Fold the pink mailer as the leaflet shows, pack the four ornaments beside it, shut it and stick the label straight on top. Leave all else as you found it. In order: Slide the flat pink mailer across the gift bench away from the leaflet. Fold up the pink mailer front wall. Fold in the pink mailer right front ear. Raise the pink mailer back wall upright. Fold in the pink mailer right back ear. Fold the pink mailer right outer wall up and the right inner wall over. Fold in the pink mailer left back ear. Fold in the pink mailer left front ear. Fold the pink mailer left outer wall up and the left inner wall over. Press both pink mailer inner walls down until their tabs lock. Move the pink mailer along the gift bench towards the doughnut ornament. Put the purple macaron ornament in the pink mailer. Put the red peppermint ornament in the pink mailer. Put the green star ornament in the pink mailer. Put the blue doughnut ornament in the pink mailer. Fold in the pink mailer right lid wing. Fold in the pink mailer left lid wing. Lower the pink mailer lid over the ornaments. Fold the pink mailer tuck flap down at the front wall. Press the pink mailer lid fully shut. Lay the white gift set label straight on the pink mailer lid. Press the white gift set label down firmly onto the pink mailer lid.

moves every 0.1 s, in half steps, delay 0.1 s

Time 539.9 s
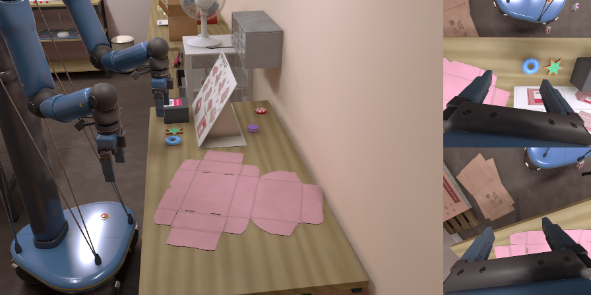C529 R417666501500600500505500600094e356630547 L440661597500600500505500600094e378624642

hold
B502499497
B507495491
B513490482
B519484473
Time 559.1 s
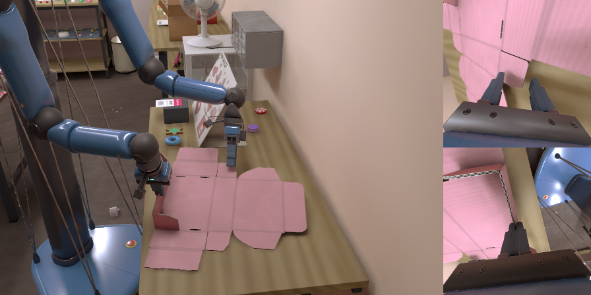C529 R448685503504591542400500509002e372629508 L502690546494585447508553584050e431624602

R499510507489500501500 L497498481
R501514511488500502500 L498500488
R502512512488498500500
R501510511488498500500
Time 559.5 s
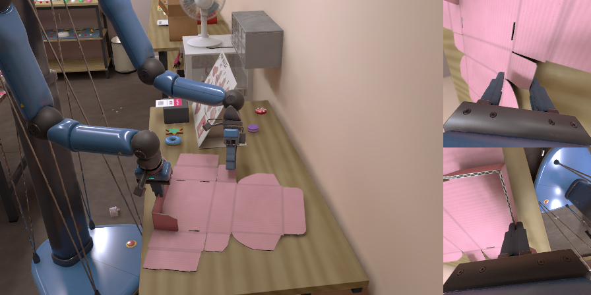C529 R448687503503594535400500510002e371630509 L502691541495585447508553585050e432624600

R500510509488498500500
R500508504
hold
hold
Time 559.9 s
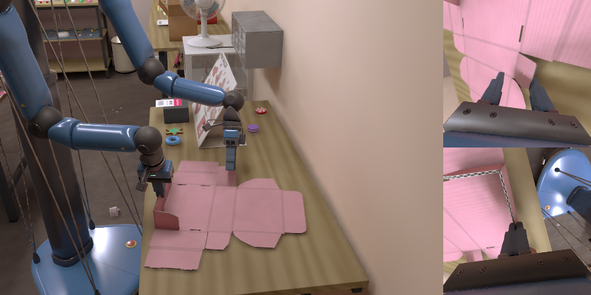C529 R448689505503596528400501509002e369630511 L502691541495585447508553584050e432624600

L500500500500500500462
hold
R500500500500500500500
hold
hold
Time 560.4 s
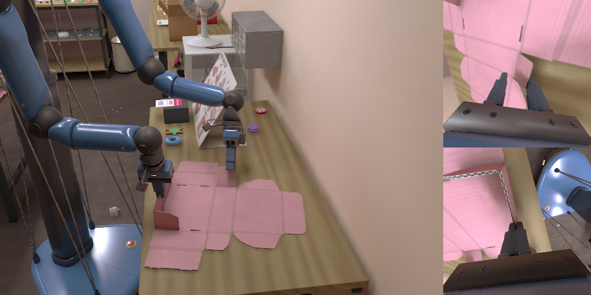C529 R448689505503596527400501509002e370630511 L502691541495585447508553584039e432624600

L500500500
hold
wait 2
R498500501
R497500504
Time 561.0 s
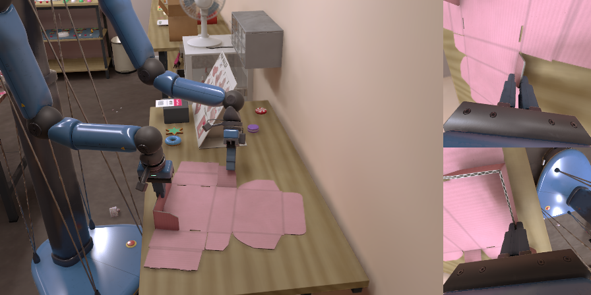C529 R448689505503596527400501509002e370630511 L502691541495585447508553584012e432624600

hold
hold
hold
R500500500501498502508 L500500500500500500497
hold
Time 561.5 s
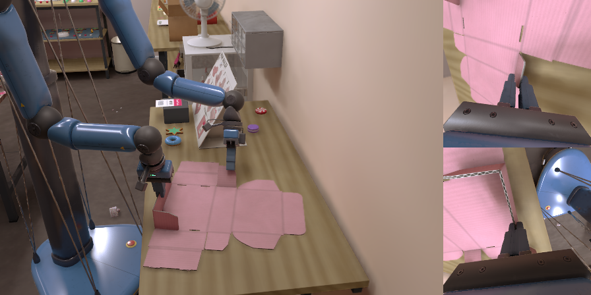C529 R448689505503596527400501510002e369630511 L502691541495585447508553584012e432624600

hold
hold
hold
R498500501500500500500 L500498500500500500497
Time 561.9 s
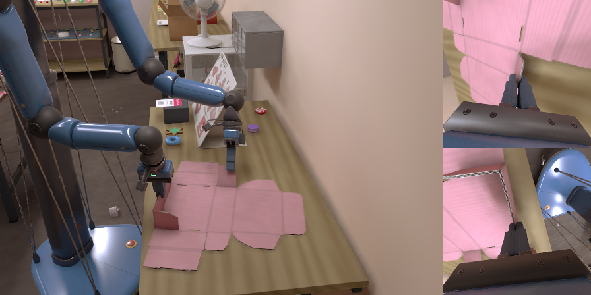C529 R448689505503596527400500509003e370630511 L502691541495585447508553585009e432624600

hold
L500500500
L498498497508498498497
L497494490521498493500
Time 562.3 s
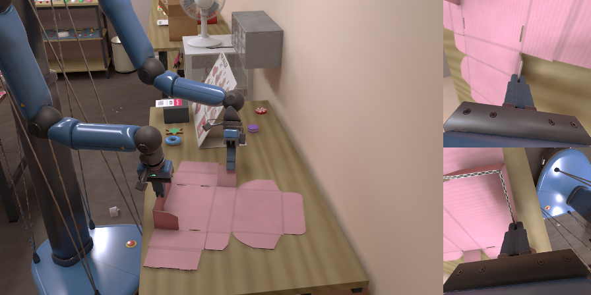C529 R448689505503596527400500510003e369630511 L502691541495585448508552585002e432624600

L494490485532498487500
L494490485535498485508
L491492484534496483500
L491492484531496481500
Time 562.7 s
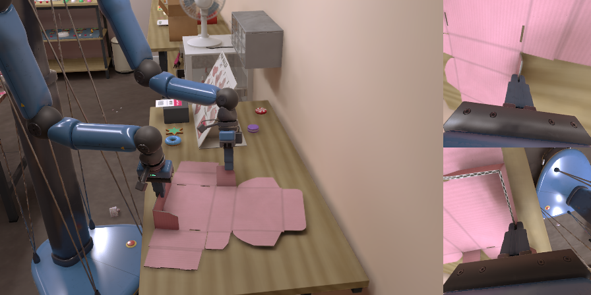C529 R448689505503596527400500509003e369630511 L500688538504595469511530595001e429624596

L488494486530496479500
L486494487528494476500
L483494489521494472500
L478494494515496469500
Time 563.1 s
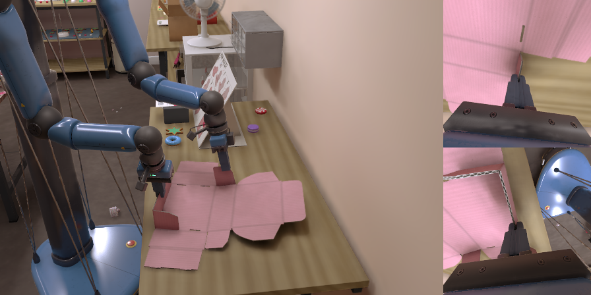C529 R448689505503596527400500509003e369630511 L498686535521597491510507599002e425625592

L471494498508498466500
L466494501501500465500
L461498503497502470500
L455502505496502477500
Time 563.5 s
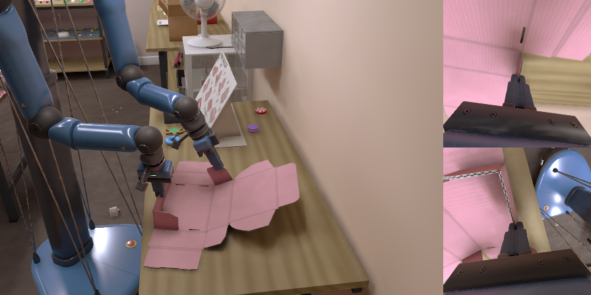C529 R448689505502596528400499509003e370630511 L493685535543590497508500600002e414628596

R497500504498508497500 L452508499498508485500
R487500510500522496500 L448516488499522494500
R479500516501530497508 L446526484500530500508
R477500517498534497500 L445536487500534504500
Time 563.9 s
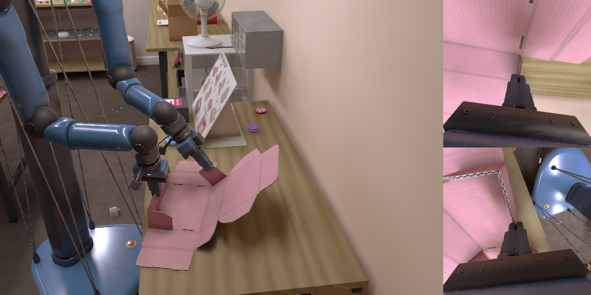C529 R444689507504596527401499517003e366631512 L484685534559580490516500599003e404631604

R479500516498534497500 L456536486502536508500
R481500515499532498500 L472530483503534510500
R485500510499524498500 L484526488504524511500
L481540499506514515500
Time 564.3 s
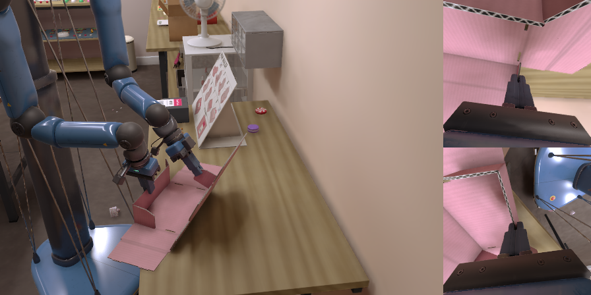C529 R438689511510596526408500538003e356632515 L476688531555580477538500593003e400632609

R502500499 L476552506508506518500
L476558511509502520500
R503500498500502500500 L483548507509502516500
L493532504
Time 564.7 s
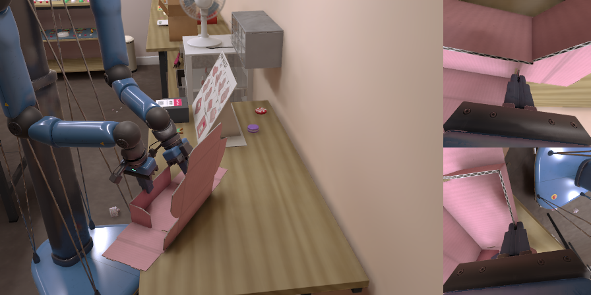C529 R437689511512596525409501541003e354632515 L472694532548585478541500591003e400632610

L499522503505500509500
hold
hold
R502500499501500502527 L503516501503500505490
